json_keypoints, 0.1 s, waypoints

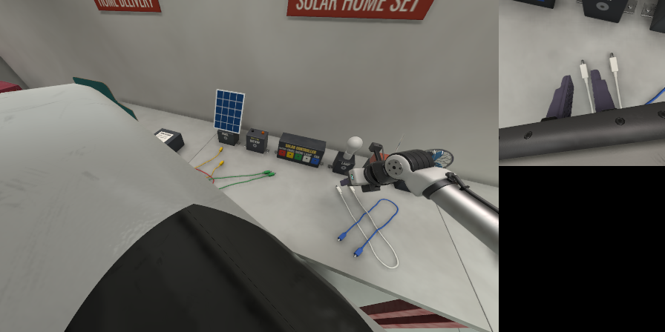R 750 56 76, 31 36 -88, 74 -67 -1, 25. Base. Camera 229 56 546, 51 48 -71, 69 -73 0
{"arm": {"points": [712.4, 12.3, 181.4, 732.9, 70.7, 76.1, 766.7, 40.3, 75.6]}, "base": [0.0, 0.0, 0.000]}

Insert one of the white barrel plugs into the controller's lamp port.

{"arm": {"points": [711.9, 13.9, 178.6, 733.9, 71.5, 73.1, 767.4, 40.8, 73.2]}, "base": [0.0, 0.1, 0.000]}
